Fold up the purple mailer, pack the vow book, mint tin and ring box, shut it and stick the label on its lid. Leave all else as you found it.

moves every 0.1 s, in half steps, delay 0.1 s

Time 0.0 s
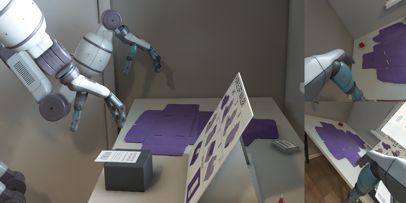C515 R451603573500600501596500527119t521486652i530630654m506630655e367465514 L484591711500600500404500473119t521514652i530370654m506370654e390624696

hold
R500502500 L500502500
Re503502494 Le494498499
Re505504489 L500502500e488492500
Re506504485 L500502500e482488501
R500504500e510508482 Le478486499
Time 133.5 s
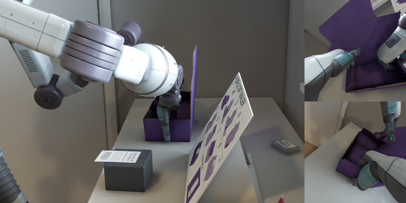C515 R507627604499600491519509598005t521544653i530568652m506570653e467533484 L502601645496600503400496492000t583382598i533399630m507398636e391603684

L502506516494546503500i498498497m503497506
L504506516495546505500i501503502m502498501
L507516509499538510500m501498500
L512526502502524516500i501504503m501497499
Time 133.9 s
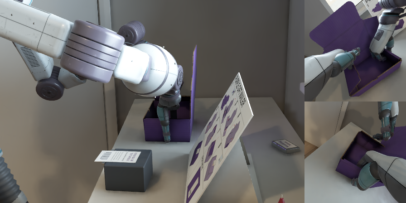C515 R507627604499600491519509598005t521544653i530568652m506570653e467533484 L502601648494600503404494527000t583382598i530396627m511397644e390597696

L519526505502510516500i501502501m500496499
L522518515502498512500i501501500m499495498
L521510523503494506500i501500500m498495498
L517506522500494502500i501500500m498497497
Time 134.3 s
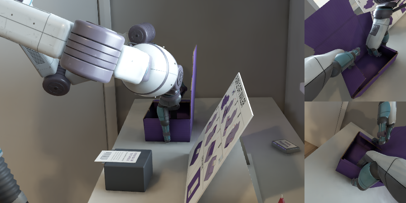C515 R507627604498600491519509598005t521544653i530568652m506570653e467533484 L505605649485599506408484536000t583382598i532399630m511395642e396594699

L512506514500496502500m498498497
L507506505m498500497
Lm498501498
Lm497501499
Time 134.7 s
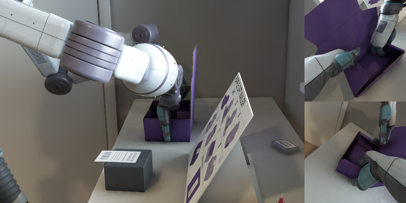C515 R507627604499600491519509598005t521544653i530568652m506570653e467533484 L507606652484598506407483533000t583382598i533399630m508393638e398593699

hold
hold
Lt501501501i500500501m501501501
Lt511516510i499496510m501500502
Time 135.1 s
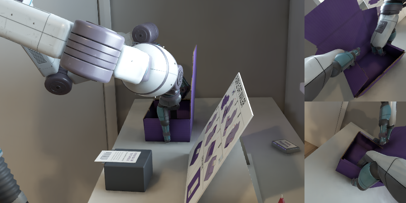C515 R507627604498600491519509598005t521544653i530568652m506570653e467533484 L507606652484598506407483533000t583382598i533399630m506394636e398593699

Lt512552534i499481520m501495508
Lt487588550i498472520m500488512
Lt438607543i498472510m499479514
Lt434581522i498490504m499486509
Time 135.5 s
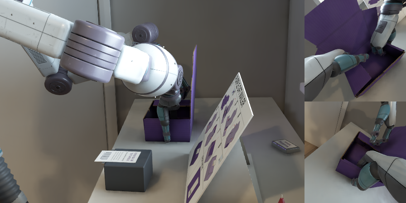C515 R507627604498600491519509598005t521544653i530568652m506570653e467533484 L507606652484598506407483533026t595430631i532380650m507388645e398593699

Lt450546502
Lt483519496m500494501
Lt490507498m500492501
Li500502501m500496501
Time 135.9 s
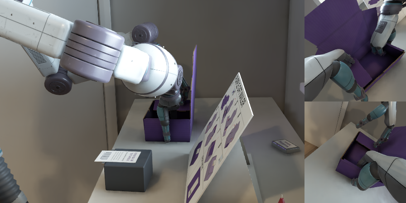C515 R507627604499600491519509598005t521544653i530568652m506570653e467533484 L506605652484599506407483533119t527511653i530370653m506375654e398593699

Li500505502m499507501
Li501507502
Li501507502
Li501507502m500504500
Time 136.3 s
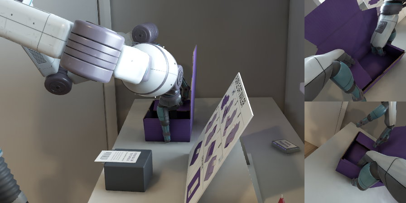C515 R507627604498600491519509598005t521544653i530568652m506570653e467533484 L507605652484599506407483533118t522514652i530375655m505375655e398593699

Li500507501
Li500507501
Li500507501
Li500507501
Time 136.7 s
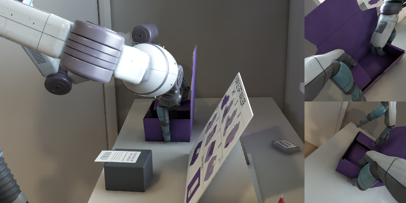C515 R507627604498600491519509598005t521544653i530568652m506570653e467533484 L507605652484599506407483533112t522513652i531384657m505378655e398593699

Li500507501
Li499507501
Li499506500
hold
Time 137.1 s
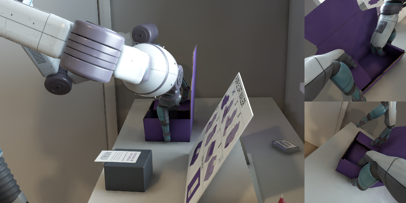C515 R507627604498600491519509598005t521544653i530568652m506570653e467533484 L507605652484599506407483533108t522514652i531393658m505378655e398593699

Lt500498501i500502500
Lt501497501i500503500
Lt502491502
Li500502500
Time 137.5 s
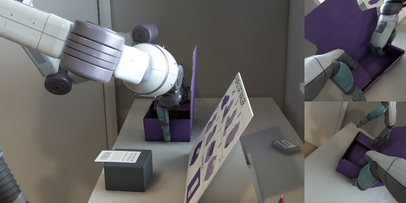C515 R507627604498600491519509598005t521544653i530568652m506570653e467533484 L507605652484599506407483533103t522511653i530398658m505378655e398593699

Lt502493502i500502500
Lt501492501
hold
Lt500497500
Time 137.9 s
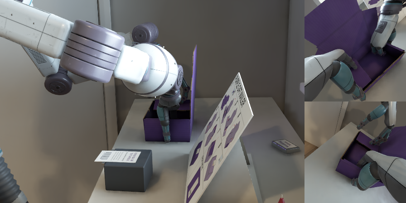C515 R507627604498600491519509598005t521544653i530568652m506570653e467533484 L507605652484599506407483533091t524500655i530400658m505378655e398593699

Lt501495500
Lt501494500
Lt501494500
Lt501494500
Lt501494500
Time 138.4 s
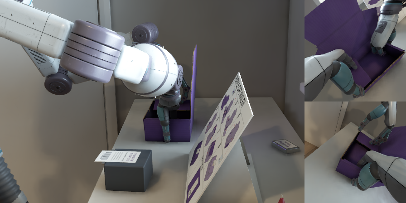C515 R507627604498600491519509598005t521544653i530568652m506570653e467533484 L507605652484599506407483533083t525492655i530401658m505378655e398593699

Lt501492499i500503499
L504504501500504502500t501490499i500504499
L505504503502512502500i500504499
L509504505505524503500i500505498m500502500
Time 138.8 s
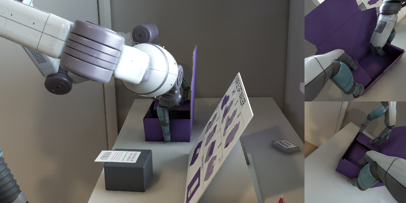C515 R507627604498600491519509598005t521544653i530568652m506570653e467533484 L507605652484599507408483535070t527482654i530404657m505379655e398593700

L511504507507536505500i500505498m500503500
L513502508507544507500i500505498m500503500
L513502508507546507500m500503500
L513502508507548505500m500503501
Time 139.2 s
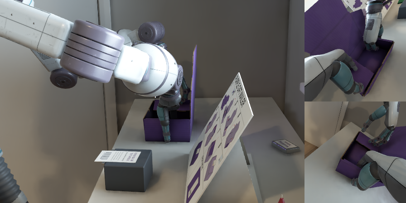C515 R507627604498600491519509598005t521544653i530568652m506570653e467533484 L508605654485597517422478558063t527480654i530411655m505383655e403588705

L513504508507548505500m500503500
L513504508507546505500m500503500
L511502509507542505500m500503500
L509502507505532505500m500503500
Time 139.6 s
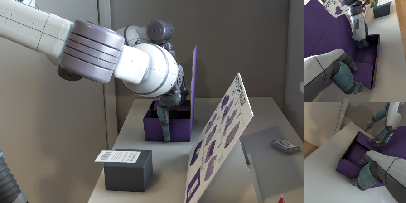C515 R507627604498600491519509598005t521544653i530568652m506570653e467533484 L511605656490596527448472580060t527480654i530411655m505387655e410581709

L506504503503518504500m500504500
L504504501502510502500m500504500
Lm500503500
Lm500503500
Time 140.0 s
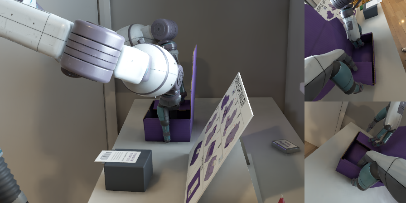C515 R507627604498600491519509598005t521544653i530568652m506570653e467533484 L512605657492595530459469586057t527479654i530411655m505392655e414578711

Lm500503500
Lm500504500
hold
Lm500504499
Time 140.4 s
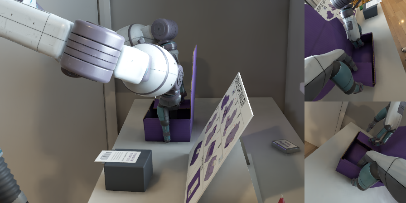C515 R507627604498600491519509598005t521544653i530568652m506570653e467533484 L512605657492595530459469586056t527479654i530411655m505396654e414578711

L504504501500502502500m500504499
L506504501500510500500
L508504499502520500500m500503500
L510504499504532497500m500503500
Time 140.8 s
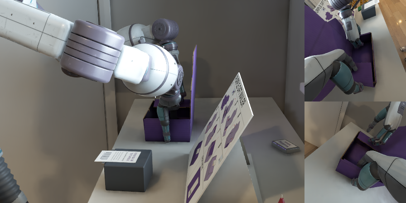C515 R507627604498600491519509598005t521544653i530568652m506570653e467533484 L512605657494595531464469588053t527479654i530411655m505400653e414578711

L514506498504540497500i500501500e518490499
L514506500504544497500e520490499
L514508500502546498500i500499501
L514514502497544496500i500498501
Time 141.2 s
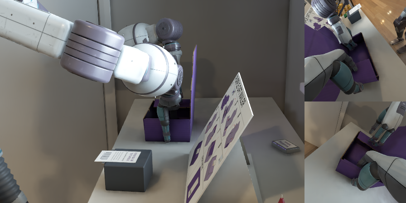C515 R507627604499600491519509598005t521544653i530568652m506570653e467533484 L515605657506594533491468594051t527479654i530413654m505403653e418575711

L515524504492538499500i500497501
L511536505484526502500i500496501
L508544503479514507500i500495500
L506548501477506509500i499494500
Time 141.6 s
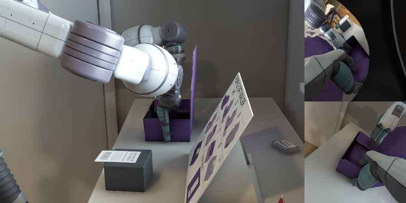C515 R507627604499600491519509598005t521544653i530568652m506570653e467533484 L517609657513597522514476596051t527479654i530413655m505403653e420574711

L506546499479500511500i499495500
L506538497484498512500i499499499
L506532497490498512500i500504499
L504528497493498509500i501508499
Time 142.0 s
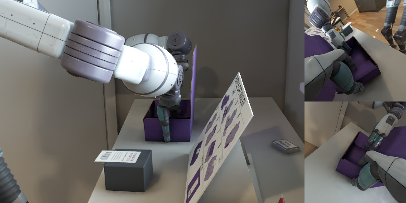C515 R507627604498600491519509598005t521544653i530568652m506570653e467533484 L517618655505600507517492598054t527480654i529408654m505403653e420577708

L502522498497500506500i502510500
L502512500t499499499i502509500
Lt498498498i502504501
Lt497497498i500499501
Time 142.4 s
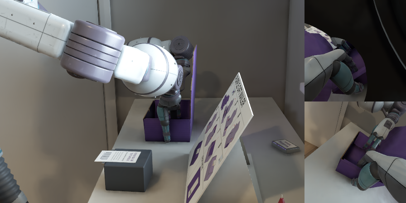C515 R507627604498600491519509598005t521544653i530568652m506570653e467533484 L517621655501600505517495598050t526480653i531417654m505403653e421578706

Lt497497499i499493501
Lt497497500i497488500
Lt496497501i495488499
L504504499
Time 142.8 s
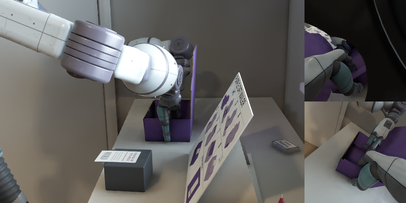C515 R507627604498600491519509598005t521544653i530568652m506570653e467533484 L517621655501600505517495598053t524479652i529408655m505403653e420578706

hold
hold
hold
L500510502498498500500t500499500i504499500m501501501
L499516506498496500500m501503501
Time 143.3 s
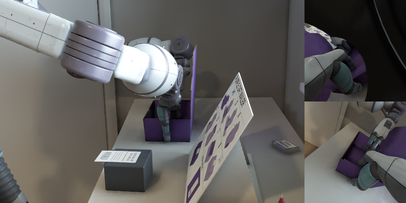C515 R507627604498600491519509598005t521544653i530568652m506570653e467533484 L517621655501600505517495598055t522478653i526403654m505403653e421578706

L499518508496496501500m501504501
L501518508t500494499i501503500m501500500
L503516508496500503500t500494499i500504500
L505512507t500494499i500504500m500499500
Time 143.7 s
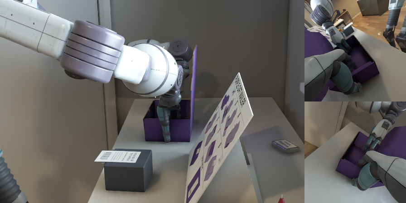C515 R507627604498600491519509598005t521544653i530568652m506570653e467533484 L516623656501600503514497599052t522476653i530402654m506406654e418579707

L505506507498500500500i500503500m500501500
L503504508496500501500t500497500
L503502508i500503500m500502500
L503500508t500498500
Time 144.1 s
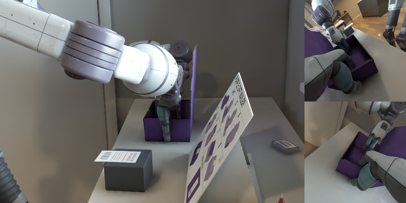C515 R507627604498600491519509598005t521544653i530568652m506570653e467533484 L516625658500600500515500599045t522471652i530405654m506405654e418579707

L505498507i500503500m500502500
L505498507498500500500t500498500i500504500m500503500
L503498508
L503500506498500500500t500498500
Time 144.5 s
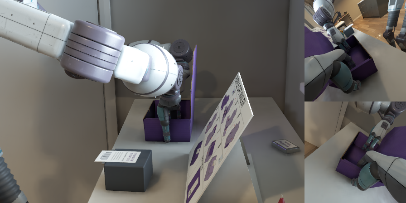C515 R507627604498600491519509598005t521544653i530568652m506570653e467533484 L517624659500600499515501599042t522469652i530407655m506407654e418579707

Lt500498500i500504500m500503500
L502502502
Lt500498500i500504499m500503500
Lt500498500i500504499m500503500
